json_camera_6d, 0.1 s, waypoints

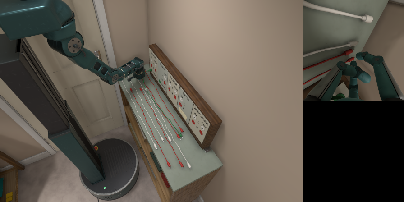R -98 -230 1462, -5 -18 98, -7 -98 -18, 25, tips 0 30 106, 14 8 153, -14 8 153. Base. Camera 1864, -2 -64 -77
{"arm": {"position": [-0.098, -0.230, 1.462], "rotation": [-0.996, 0.079, -0.034, -0.072, -0.981, -0.183], "gripper": 0.025, "thumb": [0.000, 0.030, 0.106], "index": [0.014, 0.008, 0.153], "middle": [-0.014, 0.008, 0.153]}, "base": [0.000, 0.000, 0.000]}

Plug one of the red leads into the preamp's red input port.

{"arm": {"position": [-0.099, -0.227, 1.465], "rotation": [-0.996, 0.081, -0.034, -0.074, -0.981, -0.180], "gripper": 0.025, "thumb": [0.000, 0.030, 0.106], "index": [0.014, 0.008, 0.153], "middle": [-0.014, 0.009, 0.153]}, "base": [0.000, 0.000, 0.000]}
